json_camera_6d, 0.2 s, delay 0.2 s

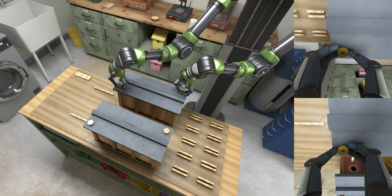R -167 -77 972, -3 62 78, 95 26 -17, 24, tips 0 -22 145, 12 19 146, -12 19 146. L 211 -38 959, -3 63 78, -88 -38 28, 24, tips 0 22 144, 12 -19 146, -12 -19 146. Base. Camera 936, 4 -62 -78
{"right": {"position": [-0.167, -0.077, 0.972], "rotation": [0.308, -0.741, 0.597, 0.951, 0.259, -0.169], "gripper": 0.024, "thumb": [0.000, -0.022, 0.145], "index": [0.012, 0.019, 0.146], "middle": [-0.012, 0.019, 0.146]}, "left": {"position": [0.211, -0.038, 0.959], "rotation": [-0.470, 0.680, -0.563, -0.882, -0.382, 0.275], "gripper": 0.024, "thumb": [0.000, 0.022, 0.144], "index": [0.012, -0.019, 0.146], "middle": [-0.012, -0.019, 0.146]}, "base": [0.000, 0.000, 0.000]}

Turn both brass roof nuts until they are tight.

{"right": {"position": [-0.167, -0.077, 0.972], "rotation": [-0.081, -0.782, 0.618, 0.996, -0.037, 0.084], "gripper": 0.011, "thumb": [0.000, -0.012, 0.141], "index": [0.012, 0.012, 0.144], "middle": [-0.012, 0.011, 0.144]}, "left": {"position": [0.210, -0.038, 0.959], "rotation": [-0.100, 0.778, -0.620, -0.994, -0.103, 0.030], "gripper": 0.011, "thumb": [0.000, 0.012, 0.142], "index": [0.012, -0.012, 0.144], "middle": [-0.012, -0.010, 0.143]}, "base": [0.000, 0.000, 0.000]}
